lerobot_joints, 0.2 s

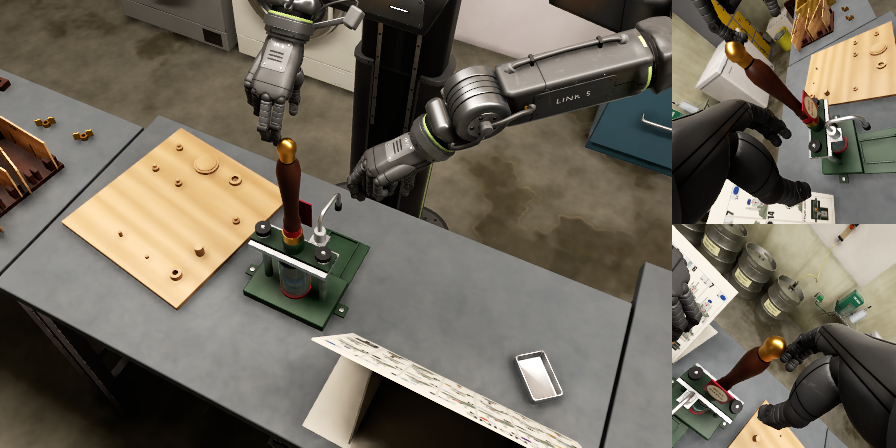R joints 131 15 -116 119 80 -63 102, 451 15 397, 1 0 -100, 100 8 1, 49, tips 12 10 104, 17 73 105, 5 69 105, -8 34 55, -18 33 50. L joints 118 65 -124 124 100 -39 -7, 440 168 321, 0 -1 -100, -50 87 -1, 50, tips 12 -8 104, 20 -70 106, 5 -71 105, -8 -34 56, -18 -33 50. Torso joints 805. Base. Camera 964 341 985, -53 -25 -81, -45 89 2
{"right_j1.pos": 131.4, "right_j2.pos": 15.3, "right_j3.pos": -116.5, "right_j4.pos": 119.0, "right_j5.pos": 79.7, "right_j6.pos": -63.5, "right_j7.pos": 101.6, "right_grip.pos": 61, "right_thumb_x.pos": 12.4, "right_thumb_y.pos": 9.6, "right_thumb_z.pos": 104.3, "right_index_x.pos": 17.1, "right_index_y.pos": 73.2, "right_index_z.pos": 105.0, "right_middle_x.pos": 5.3, "right_middle_y.pos": 68.7, "right_middle_z.pos": 105.4, "right_ring_x.pos": -8.2, "right_ring_y.pos": 34.1, "right_ring_z.pos": 55.4, "right_little_x.pos": -18.0, "right_little_y.pos": 33.0, "right_little_z.pos": 49.8, "left_j1.pos": 118.4, "left_j2.pos": 64.8, "left_j3.pos": -124.3, "left_j4.pos": 124.3, "left_j5.pos": 99.7, "left_j6.pos": -39.3, "left_j7.pos": -7.4, "left_grip.pos": 62, "left_thumb_x.pos": 12.5, "left_thumb_y.pos": -8.2, "left_thumb_z.pos": 104.5, "left_index_x.pos": 20.4, "left_index_y.pos": -70.4, "left_index_z.pos": 105.7, "left_middle_x.pos": 4.9, "left_middle_y.pos": -70.6, "left_middle_z.pos": 105.4, "left_ring_x.pos": -7.9, "left_ring_y.pos": -33.6, "left_ring_z.pos": 55.6, "left_little_x.pos": -17.6, "left_little_y.pos": -32.8, "left_little_z.pos": 49.8, "t1.pos": 805.2, "forward.pos": 0.0, "left.pos": 0.0, "turn_left.pos": 0.0}

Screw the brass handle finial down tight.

{"right_j1.pos": 130.6, "right_j2.pos": 10.8, "right_j3.pos": -114.4, "right_j4.pos": 116.1, "right_j5.pos": 81.3, "right_j6.pos": -64.5, "right_j7.pos": 102.6, "right_grip.pos": 54, "right_thumb_x.pos": 12.4, "right_thumb_y.pos": 9.7, "right_thumb_z.pos": 104.4, "right_index_x.pos": 19.1, "right_index_y.pos": 63.2, "right_index_z.pos": 105.0, "right_middle_x.pos": 5.3, "right_middle_y.pos": 68.3, "right_middle_z.pos": 105.3, "right_ring_x.pos": -8.3, "right_ring_y.pos": 34.1, "right_ring_z.pos": 55.4, "right_little_x.pos": -17.3, "right_little_y.pos": 33.1, "right_little_z.pos": 49.4, "left_j1.pos": 118.2, "left_j2.pos": 64.8, "left_j3.pos": -124.3, "left_j4.pos": 124.0, "left_j5.pos": 100.1, "left_j6.pos": -39.3, "left_j7.pos": -7.9, "left_grip.pos": 62, "left_thumb_x.pos": 12.6, "left_thumb_y.pos": -8.1, "left_thumb_z.pos": 104.4, "left_index_x.pos": 20.3, "left_index_y.pos": -69.8, "left_index_z.pos": 105.7, "left_middle_x.pos": 4.9, "left_middle_y.pos": -70.8, "left_middle_z.pos": 105.5, "left_ring_x.pos": -8.0, "left_ring_y.pos": -33.6, "left_ring_z.pos": 55.7, "left_little_x.pos": -17.4, "left_little_y.pos": -32.4, "left_little_z.pos": 49.5, "t1.pos": 805.2, "forward.pos": 0.0, "left.pos": -0.1, "turn_left.pos": 0.0}
